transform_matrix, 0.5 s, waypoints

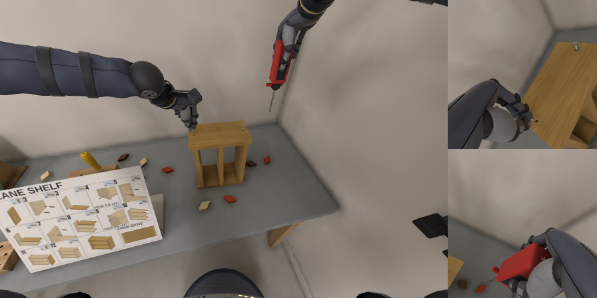R 624 -163 502, 0 0 -100, 100 4 0, 35, tips 16 24 124, 21 73 126, 5 74 125, -12 65 122, -28 68 109. L 554 112 328, 0 0 -100, -94 34 0, 0, tips 15 -44 124, 24 -52 125, 6 -51 125, -10 -40 63, -21 -40 57. Base. Head 0 47. Camera 131 0 670, 68 0 -73, 0 -100 0
right matrix: -0.040 0.999 -0.002 0.624 0.999 0.040 0.002 -0.163 0.002 -0.002 -1.000 0.502; gripper: 0.035; thumb: 0.016 0.024 0.124; index: 0.021 0.073 0.126; middle: 0.005 0.074 0.125; ring: -0.012 0.065 0.122; little: -0.028 0.068 0.109
left matrix: -0.345 -0.939 -0.002 0.554 -0.939 0.345 0.003 0.112 -0.002 0.003 -1.000 0.328; gripper: 0.000; thumb: 0.015 -0.044 0.124; index: 0.024 -0.052 0.125; middle: 0.006 -0.051 0.125; ring: -0.010 -0.040 0.063; little: -0.021 -0.040 0.057
base: 0.000 0.000 0.000
head: 0.000 0.821

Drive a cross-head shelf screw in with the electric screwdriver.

right matrix: -0.040 0.999 0.001 0.623 0.999 0.040 0.002 -0.163 0.002 0.001 -1.000 0.503; gripper: 0.020; thumb: 0.022 0.077 0.094; index: 0.020 0.036 0.110; middle: 0.005 0.051 0.116; ring: -0.012 0.065 0.121
left matrix: -0.345 -0.939 0.000 0.553 -0.939 0.345 0.003 0.112 -0.003 0.001 -1.000 0.323; thumb: 0.015 -0.046 0.123; index: 0.024 -0.051 0.125
